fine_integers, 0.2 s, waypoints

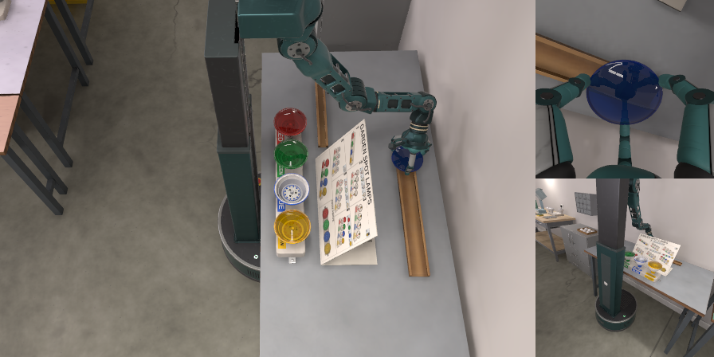R 500 -35 66, -1 -3 -100, 16 99 -3, 106, tips 0 -63 152, 53 31 152, -52 30 152. Base. Camera 37 -1014 1741, -3 47 -88, 100 1 -3
49951,-3518,6569,-2538,-31217,490,10616,0,-6286,15249,5330,3077,15242,-5172,2986,15247,0,0,0

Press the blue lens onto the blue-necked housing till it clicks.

49380,-5977,11863,-2244,-30894,1430,9117,0,-5424,15256,4051,2347,15228,-3977,2247,15247,-6,0,-3
